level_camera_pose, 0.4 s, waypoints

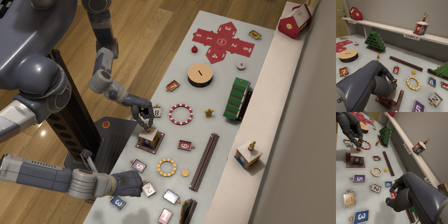R -169 1056 347, 0 100 0, 93 0 37, 8, tips 15 30 124, 16 62 125, 6 44 74, -10 40 66, -21 39 60. L -127 1088 595, 22 74 -64, -94 0 -33, 0, tips 16 -40 123, 17 -53 123, 7 -44 70, -10 -41 62, -21 -40 56. Base. Camera 1208, -4 86 51, 100 4 0
R458764337500600500593500537008t500500500i500500500m500500500r500500500l500500500 L468772399522574436406500467000t500500500i500500500m500500500r500500500l500500500 B500500500

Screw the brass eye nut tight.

R458764337500600500593500536007i500501500m501500500l500500501 L469772399492574434401499512000t499503501i499495502m500500504r500500504l500501503
